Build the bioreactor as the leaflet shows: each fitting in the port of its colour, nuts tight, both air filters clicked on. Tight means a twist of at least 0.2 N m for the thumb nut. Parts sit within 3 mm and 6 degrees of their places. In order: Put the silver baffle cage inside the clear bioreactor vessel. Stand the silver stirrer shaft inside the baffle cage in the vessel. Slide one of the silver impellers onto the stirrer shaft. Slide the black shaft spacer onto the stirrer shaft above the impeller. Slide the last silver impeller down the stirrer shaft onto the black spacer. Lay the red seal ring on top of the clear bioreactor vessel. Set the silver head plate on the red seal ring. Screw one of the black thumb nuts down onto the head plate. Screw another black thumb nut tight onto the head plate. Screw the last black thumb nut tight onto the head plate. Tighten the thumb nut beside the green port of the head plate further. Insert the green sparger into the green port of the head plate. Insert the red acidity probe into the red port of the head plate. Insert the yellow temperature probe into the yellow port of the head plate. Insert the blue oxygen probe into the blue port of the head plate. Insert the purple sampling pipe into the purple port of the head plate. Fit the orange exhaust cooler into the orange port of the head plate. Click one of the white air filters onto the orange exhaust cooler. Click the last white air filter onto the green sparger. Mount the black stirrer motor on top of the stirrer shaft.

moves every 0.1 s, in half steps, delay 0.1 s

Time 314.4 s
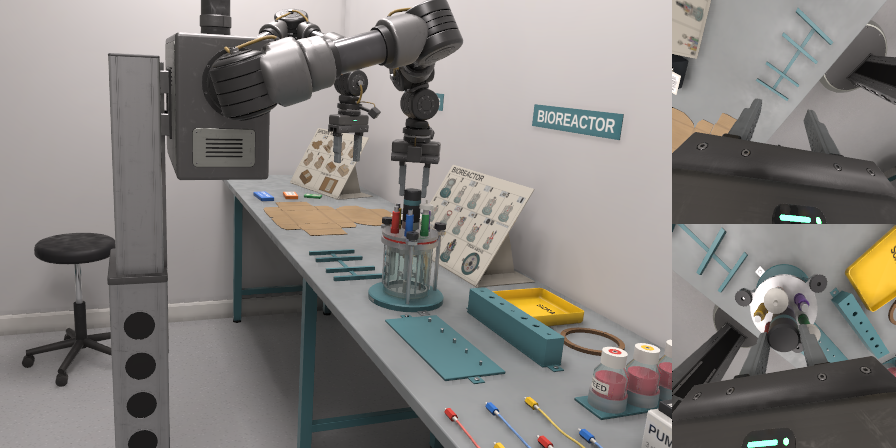C514 R549576625500600500597500477045e544484567 L511567696500600500423500436060e467477733

hold
hold
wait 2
R500474500e492476499
R500452496
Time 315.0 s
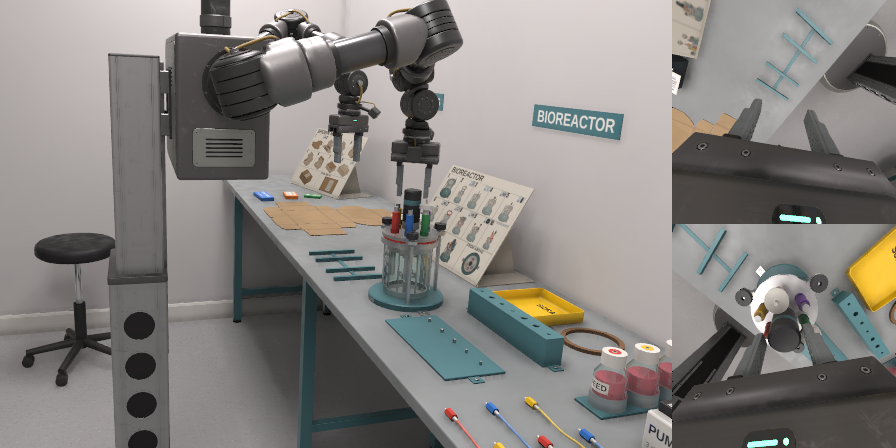C514 R549576625500600500597500477052e544484567 L511567696500600500423500436060e467477733

R503444474
R502456444500500500503
R506470412
R508480388500500500504
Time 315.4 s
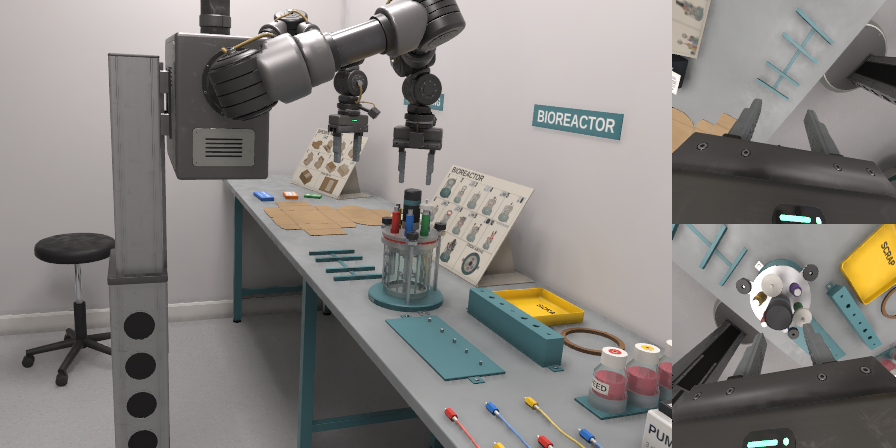C514 R550566619501600500597500477052e544477562 L511567697500600500423500436060e467477733

R508488376e515480385
R508492376
R505494380
R505498380498500502503
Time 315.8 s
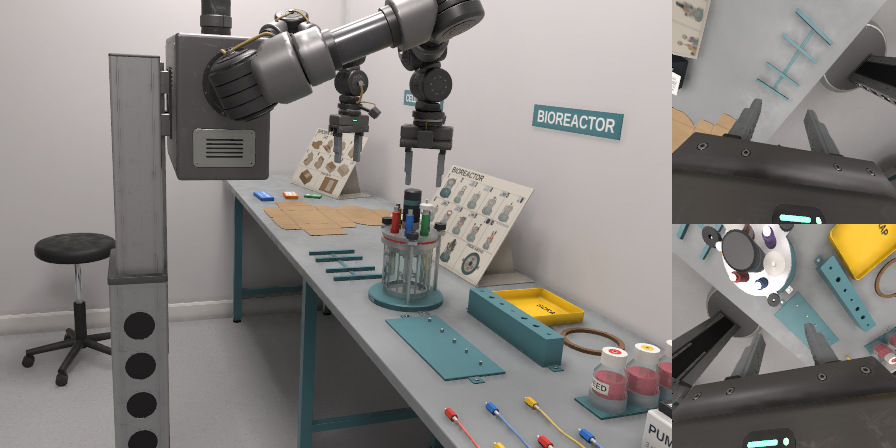C514 R551564595501600501597500477056e547473540 L511567696500600500423500436060e467477733

R507502384
R506506392e489502400
R505510416e488504422
R502512444e494508449
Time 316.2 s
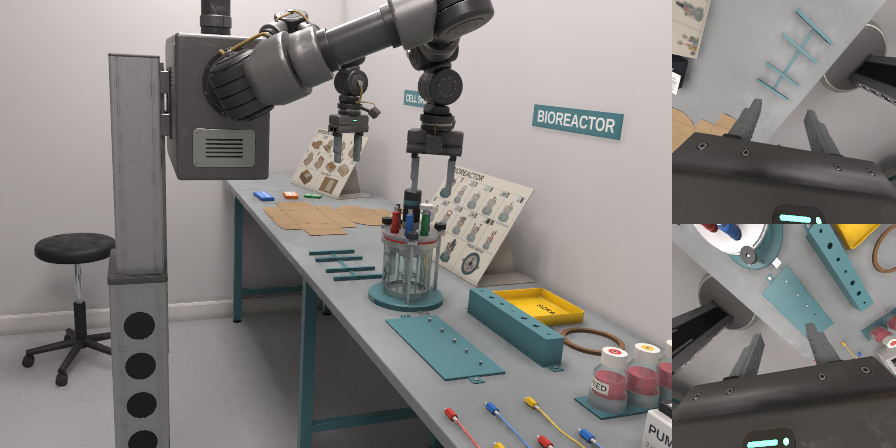C514 R552564573500600500597500477059e546474518 L511567696500600500423500436060e467477733

R501508472e497506475
hold
hold
hold
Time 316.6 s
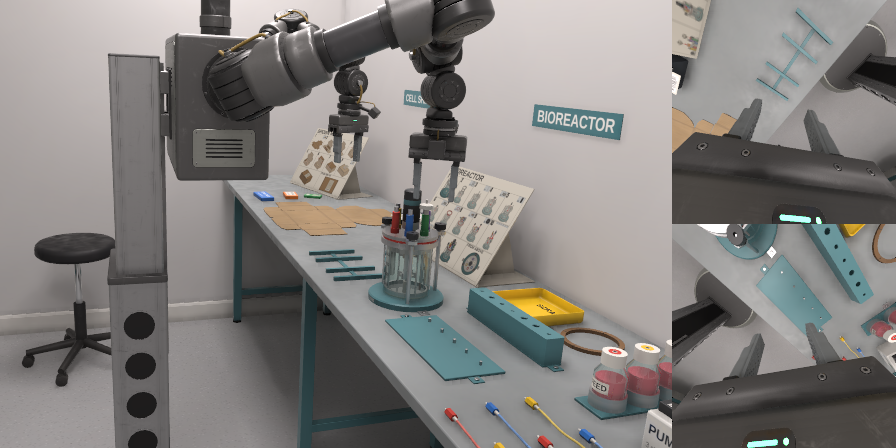C514 R553566568500600500597500478059e545475511 L511567696500600500423500436060e467477733

hold
hold
hold
hold
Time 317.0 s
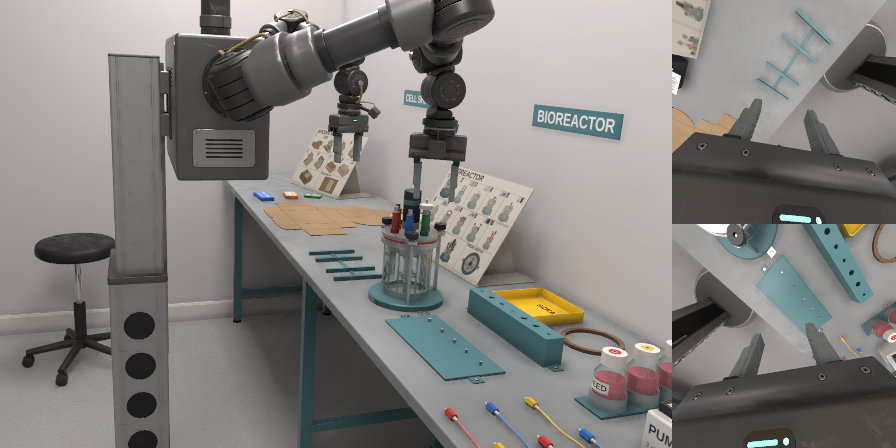C514 R553566568500600500597500477059e545475511 L511567696500600500423500436060e467477733

hold
hold
hold
hold
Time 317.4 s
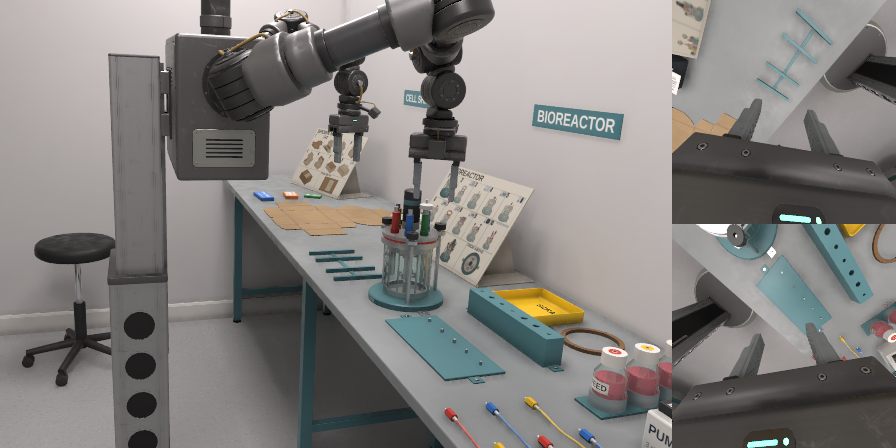C514 R553566568500600500597500477059e545475511 L511567696500600500423500436060e467477733

hold
hold
hold
hold
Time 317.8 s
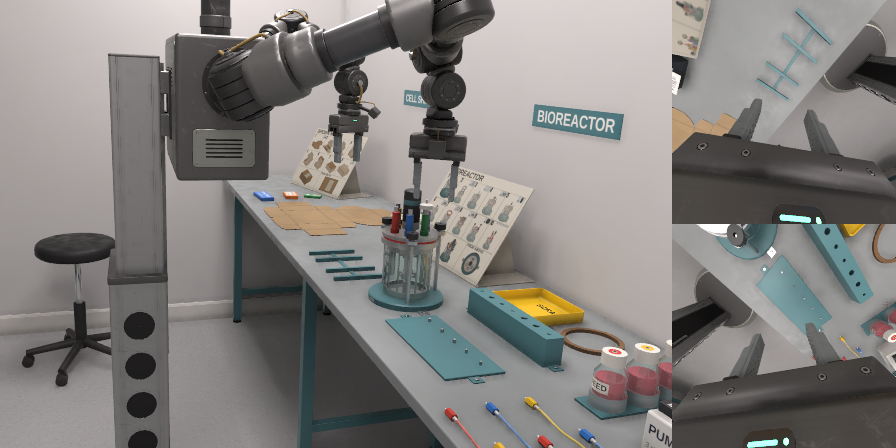C514 R553566568500600500597500477059e545475511 L511567696500600500423500436060e467477733

done
